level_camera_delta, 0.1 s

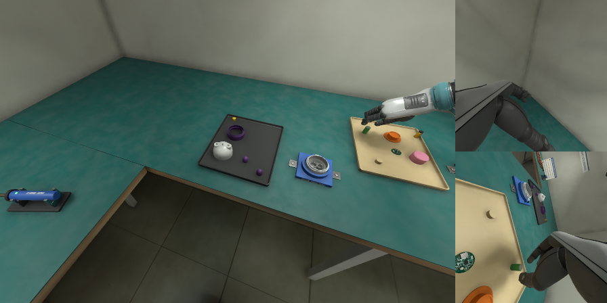R 441 358 435, 1 87 49, -100 -2 6, 13, tips 15 27 124, 15 66 125, 6 44 74. L -112 -26 328, 52 56 64, 76 4 -65, 96, tips 15 12 123, 21 -106 124, 4 -106 125. Base. Camera 406, 0 75 66, 100 0 0

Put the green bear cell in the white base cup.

R500504500500500500499t500500500i500500500m500500500 L500500500
